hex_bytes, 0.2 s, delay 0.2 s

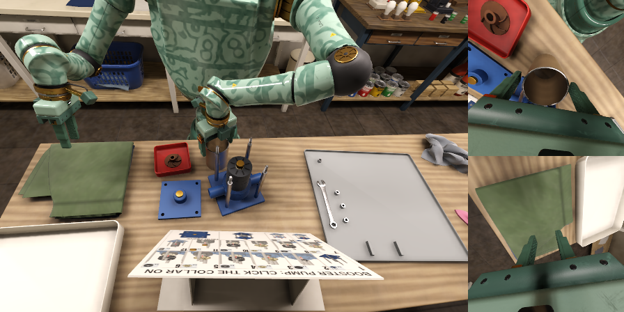R -413 489 387, -7 94 -33, 11 -33 -94, 38. L -12 566 452, 0 100 1, 81 -1 58, 95. Base. Camera 660, 6 81 59, 100 -8 0

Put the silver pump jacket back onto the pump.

800800800800800800A7680080080080080080060A800800800
